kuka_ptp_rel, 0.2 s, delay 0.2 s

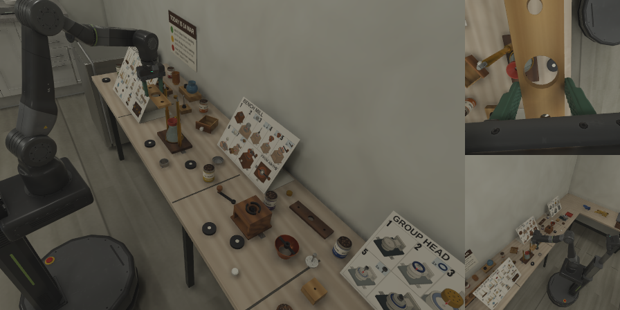R joints -12 30 75 0 73 111, 576 41 347, 4 0 -100, -99 16 -4, 57. Torso joints 530. Base. Camera 3 -1037 982, 55 54 -64, 73 -68 7

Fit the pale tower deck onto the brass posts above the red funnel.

PTP_REL {A1 -0.49, A2 4.32, A3 -6.45, A4 -0.01, A5 2.12, A6 0.48}
GRIP(47.4)
